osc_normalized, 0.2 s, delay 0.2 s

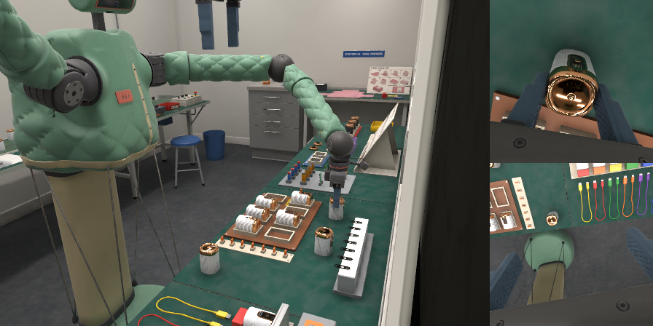R 675 -401 615, 0 0 -100, 0 -100 0, 110. L 856 137 64, 0 0 -100, 3 -100 0, 48. Camera 958 -1064 624, -33 89 -33, 94 34 -3

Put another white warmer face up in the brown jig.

[0.003, 0.000, -0.001, 0.000, 0.000, 0.000, -1.00, 0.002, 0.002, 0.017, 0.003, 0.002, 0.125, 0.36]
